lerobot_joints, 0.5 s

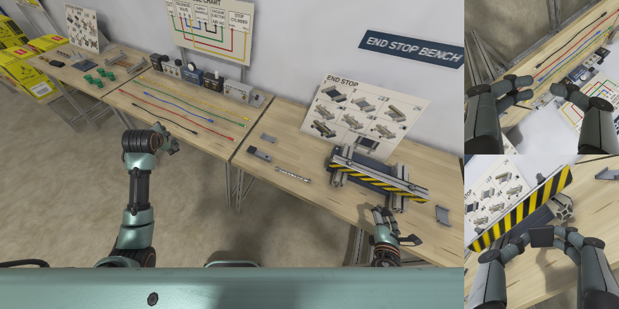R joints -52 46 104 -73 -47 -106, 324 -558 919, 81 -52 -27, -58 -64 -51, 34, tips 0 -25 145, 12 25 146, -12 26 146. L joints 9 2 115 1 -79 -149, 592 249 1037, 70 2 -72, 61 50 61, 23, tips 0 21 130, 12 -19 131, -12 -19 130. Torso joints 820. Base. Head 0 54. Camera 125 -2 1572, 58 0 -81, 0 -100 0
{"right_j1.pos": -51.5, "right_j2.pos": 45.8, "right_j3.pos": 103.9, "right_j4.pos": -72.7, "right_j5.pos": -47.4, "right_j6.pos": -105.9, "right_grip.pos": 27, "right_thumb_x.pos": 0.0, "right_thumb_y.pos": -25.3, "right_thumb_z.pos": 144.9, "right_index_x.pos": 11.5, "right_index_y.pos": 25.4, "right_index_z.pos": 146.5, "right_middle_x.pos": -11.5, "right_middle_y.pos": 25.6, "right_middle_z.pos": 146.3, "left_j1.pos": 8.7, "left_j2.pos": 2.0, "left_j3.pos": 114.6, "left_j4.pos": 0.5, "left_j5.pos": -79.2, "left_j6.pos": -148.9, "left_grip.pos": 18, "left_thumb_x.pos": 0.0, "left_thumb_y.pos": 20.5, "left_thumb_z.pos": 129.6, "left_index_x.pos": 11.5, "left_index_y.pos": -19.1, "left_index_z.pos": 130.7, "left_middle_x.pos": -11.5, "left_middle_y.pos": -19.1, "left_middle_z.pos": 130.3, "t1.pos": 820.4, "forward.pos": 0.0, "left.pos": 0.0, "turn_left.pos": 0.0, "pan.pos": -0.1, "tilt.pos": 54.3}

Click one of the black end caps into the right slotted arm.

{"right_j1.pos": -45.3, "right_j2.pos": 42.5, "right_j3.pos": 83.0, "right_j4.pos": -101.1, "right_j5.pos": -47.9, "right_j6.pos": -109.3, "right_grip.pos": 15, "right_thumb_x.pos": 0.0, "right_thumb_y.pos": 0.7, "right_thumb_z.pos": 134.1, "right_index_x.pos": 11.5, "right_index_y.pos": 2.6, "right_index_z.pos": 139.2, "right_middle_x.pos": -11.5, "right_middle_y.pos": 3.8, "right_middle_z.pos": 139.3, "left_j1.pos": 8.7, "left_j2.pos": 2.1, "left_j3.pos": 114.6, "left_j4.pos": 0.5, "left_j5.pos": -79.2, "left_j6.pos": -148.9, "left_grip.pos": 18, "left_thumb_x.pos": 0.0, "left_thumb_y.pos": 20.9, "left_thumb_z.pos": 129.6, "left_index_x.pos": 11.5, "left_index_y.pos": -19.2, "left_index_z.pos": 130.6, "left_middle_x.pos": -11.5, "left_middle_y.pos": -19.2, "left_middle_z.pos": 130.2, "t1.pos": 820.5, "forward.pos": 0.0, "left.pos": 0.2, "turn_left.pos": 0.0, "pan.pos": -0.2, "tilt.pos": 54.3}
